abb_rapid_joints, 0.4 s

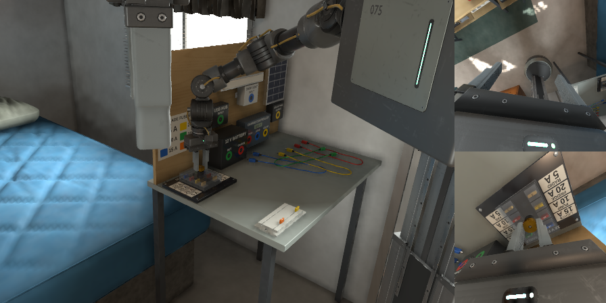R joints 15 70 -41 73 -61 -12 151, 330 -641 873, 0 -1 -100, 95 32 -1, 25. L joints 137 23 -133 84 -74 44 141, 564 290 1371, 0 0 -100, 0 -100 0, 110. Torso joints 927. Base. Camera 581 582 1453, -25 -89 -38, -97 25 5
T_ROB_R: MoveAbsJ [15.1,70.3,-41.4,72.9,-60.6,-11.6,151.2], vmax, fine, tool0;
T_ROB_R: g_MoveTo 25.0;
T_ROB_L: MoveAbsJ [136.9,23.0,-133.4,84.2,-74.4,44.1,140.6], vmax, fine, tool0;
T_ROB_L: g_MoveTo 110.0;
Set_torso [926.7];
Set_base [0.0,0.0,0.0];

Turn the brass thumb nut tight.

T_ROB_R: MoveAbsJ [15.0,70.3,-41.4,73.1,-60.5,-11.6,151.4], vmax, fine, tool0;
T_ROB_R: g_MoveTo 40.0;
